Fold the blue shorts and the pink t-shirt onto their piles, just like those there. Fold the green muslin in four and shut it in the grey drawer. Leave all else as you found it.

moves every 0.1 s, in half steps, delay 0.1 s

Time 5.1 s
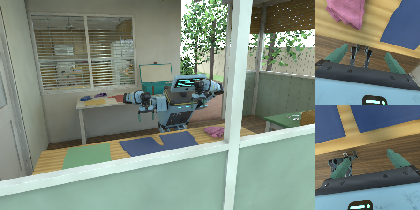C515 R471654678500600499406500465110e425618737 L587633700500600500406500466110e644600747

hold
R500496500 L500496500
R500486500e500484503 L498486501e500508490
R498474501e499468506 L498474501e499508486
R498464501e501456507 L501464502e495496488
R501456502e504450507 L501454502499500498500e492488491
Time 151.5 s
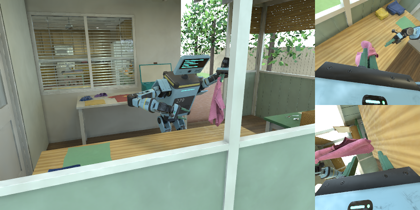C515 R557633650594534508466594497060e443610690 L621569663457567439418500558003e667562765

hold
hold
hold
hold
hold
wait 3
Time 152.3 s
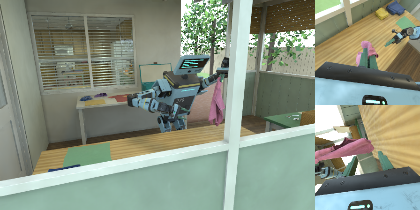C515 R557633650594534508466594497060e443610690 L621569663457567439418500558003e667562765

hold
hold
hold
hold
hold
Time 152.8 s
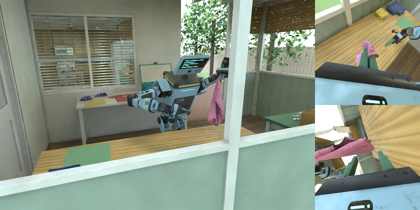C515 R557633650594534508466594497060e443610690 L621569663457567439418500558003e667562765

hold
hold
hold
hold
hold
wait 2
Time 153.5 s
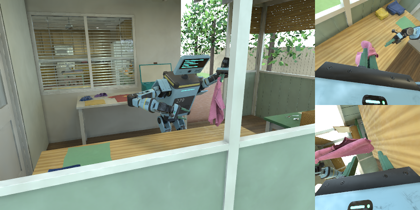C515 R557633650594534508466594497060e443610690 L621569663457567439418500558003e667562765

hold
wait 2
R501500502497500500500 L500500500503496503500
R503502503493500501500 L502500499502490506500
R504502505490498500500 L500500497502488509500
R505502506487498500500 L500500497503486510500
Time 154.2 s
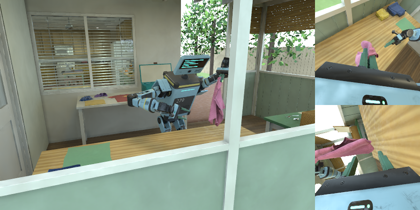C515 R557634650593535507466594494060e442610690 L621569662458566438416497554003e667561765

R507502505487498500500 L503502497503486510500
R507502505487498500500 L503502497503484510500
R508502506486498501500 L502502496505482512500
R506502508486500501500 L502500496505482512500
R506502508484500500500 L502502496505480512500e498486510
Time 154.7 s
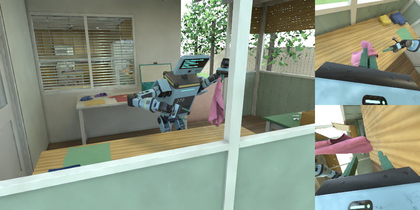C515 R559634652593536504465592481060e442610690 L622569661461564434409486540003e668560767

R508502506483498501500 L502502496506478513500
R509504508481498502500 L500502497504478515500
R509504508480498501500 L502502496504478515500
R509502508480498501500 L503502495506478516500
R509502508480498501500 L502502496506476516500
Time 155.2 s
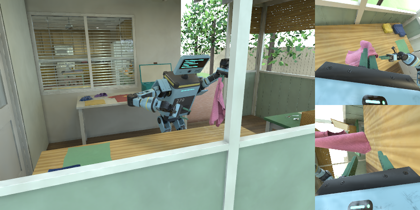C515 R562635654593537499465587465060e442610690 L622570660467563430406472520003e667557769

R509502508480498501500 L502504496506474516500
R509502508478498502500 L502502496507474518500e489480509
R510502510478498502500 L503504495507474518500
R510502510478498502500 L505502496507474518500e494492502
R510502510477498501500 L505504496507472518500e497500497
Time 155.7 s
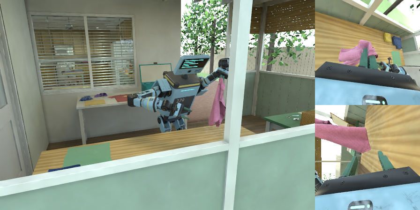C515 R564636656592538493464577447060e443610689 L623571659475562426410457494003e665553770

R510504510477498501500 L502504496507472518500e498502494
R510504510477498501500 L502504496505472519500
R510502510478498502500 L503504495505470519500e493496495
R512502511478498502500 L505504496508470519500
R510502510477498501500 L505504496508470519500e494504489
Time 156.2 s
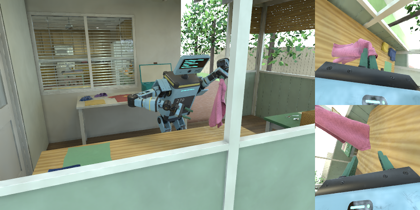C515 R567636659592537487464563431060e444611689 L624572658484563424424443468003e663553769

R510502510477498501500 L503502495506470521500
R510502510476498502500 L503506495506470521500
R510502510477498501500 L503504497507470518500
R510502510478498502500 L502504499507470518500e491502489
R509502508478498502500 L503504497506472521500
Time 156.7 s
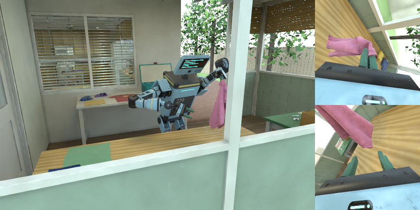C515 R570637662592535481465546418060e445614688 L625573657494566425448434446003e661553766

R509502508478498502500 L505506496506472521500
R509502508480498501500 L505504496507470518500
R510502510480498501500 L500504497507470518500
R509500508480498501500 L500504497505472519500
R508500506483498501500 L503506497505474519500
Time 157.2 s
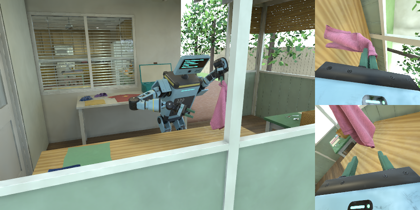C515 R573638664592532476467528410060e446618687 L626574656501570429479431431003e657551764

R508502506483498501500 L503506497507474518500
R509502508483498501500 L503504497507474518500e489506483
R506500508484498500500 L500504497507474518500
R505500506486500501500 L503506497506474516500
R507500505487500500500 L502504499506476516500
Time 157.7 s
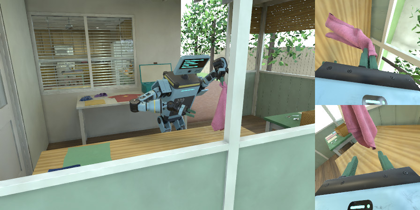C515 R575638666592529473468513406060e448622687 L626576655506575434509434425003e653552760

R508500506487498500500 L502504499506476516500
R505502506488498502500 L502504499504476515500
R504502505491500502500e503502497 L500504497506478513500
R504500505493500501500 L500502497506480513500
R504500502493498501500 L502504499506480513500
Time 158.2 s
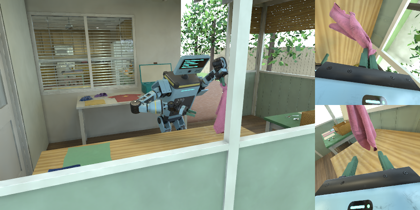C515 R577638667592527470468502405060e449624686 L627577655509580440534441427003e650552757

L502506499505482512500
R500500500499500498500 L502504499503482510500
L500502500503484510500
L500502500503486510500
L500502500503488510500
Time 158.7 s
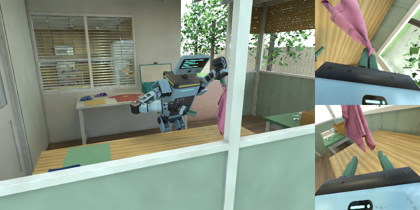C515 R577638668592526470469500405060e449625686 L627578654509583445552449432003e647553755

L502502499504488507500
L500502500502490506500
L500502500502490506500
hold
hold
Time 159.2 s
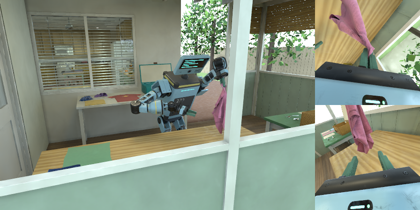C515 R577638668592526470469500405060e449625686 L627578654509585448562454436003e646553754

hold
hold
hold
hold
hold
